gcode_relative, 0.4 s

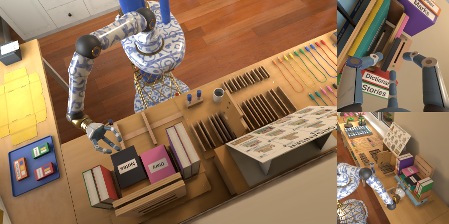R 559 -342 227, 86 51 0, -1 1 100, 52, tips 0 -34 146, 29 17 146, -30 17 146. Base. Camera 929 -170 1129, -42 9 -90, 39 92 -9

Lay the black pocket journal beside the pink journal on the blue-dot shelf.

G91 G1 X1.2 Y6.4 Z-6.1 A-1.0 B2.9 C-8.6 S51.6
